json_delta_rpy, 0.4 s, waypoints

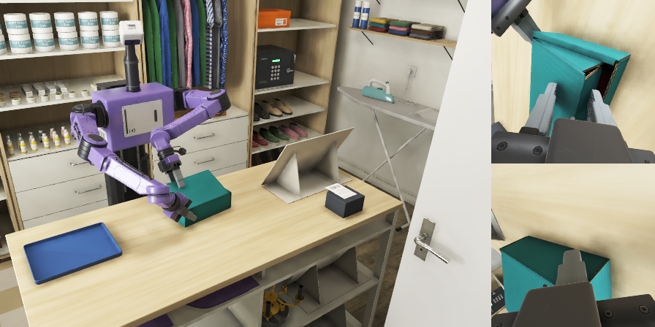R 647 -81 48, -5 67 -74, 3 -74 -67, 0. L 505 -53 112, 57 2 -82, -82 -4 -57, 44. Base. Camera 1768 -795 923, -68 59 -44, 64 77 4

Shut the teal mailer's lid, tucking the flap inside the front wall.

{"right": {"position": {"x": 0.3, "y": -0.8, "z": 0.0}, "rotation": {"roll": 0.0, "pitch": 0.1, "yaw": 0.0}, "grip": 0.04}, "left": {"position": {"x": -9.9, "y": 4.1, "z": -7.3}, "rotation": {"roll": -0.6, "pitch": 7.2, "yaw": -0.5}, "grip": 0.59}}
